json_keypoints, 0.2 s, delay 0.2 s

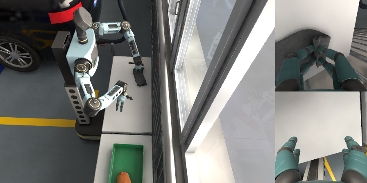R 335 -237 123, 0 0 -100, -35 -94 0, 112, tips 18 -66 131, 19 66 131, -19 66 131, -19 -66 131. L 455 252 43, 6 47 -88, 12 87 47, 1, tips 18 -3 129, 19 -21 130, -19 -18 130, -19 -1 129. Base. Camera 459 -1157 1462, 0 62 -79, 100 3 2
{"right": {"points": [335.6, -237.8, 243.5, 357.9, -175.6, 123.6, 312.3, -299.2, 123.4], "thumb": [18.2, -66.3, 130.9], "index": [18.6, 65.8, 130.8], "middle": [-18.6, 66.2, 131.2], "ring": [-18.6, -65.9, 131.3]}, "left": {"points": [446.8, 195.8, 148.8, 455.9, 261.4, 48.1, 453.3, 242.6, 38.0], "thumb": [17.9, -3.2, 128.7], "index": [18.6, -20.9, 129.8], "middle": [-18.6, -18.5, 129.9], "ring": [-18.6, -0.8, 129.3]}, "base": [0.0, 0.0, 0.000]}

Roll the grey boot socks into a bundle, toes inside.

{"right": {"points": [335.4, -237.9, 243.3, 357.7, -175.7, 123.4, 312.1, -299.2, 123.2], "thumb": [19.0, -66.5, 131.7], "index": [18.6, 66.0, 130.7], "middle": [-18.6, 66.1, 130.7], "ring": [-18.6, -66.4, 130.8]}, "left": {"points": [448.2, 201.4, 176.6, 457.8, 273.0, 76.2, 450.0, 218.1, 54.1], "thumb": [18.6, 29.3, 131.2], "index": [18.6, -34.4, 130.7], "middle": [-18.6, -34.4, 130.9], "ring": [-18.6, 30.6, 131.2]}, "base": [0.0, -0.2, 0.000]}
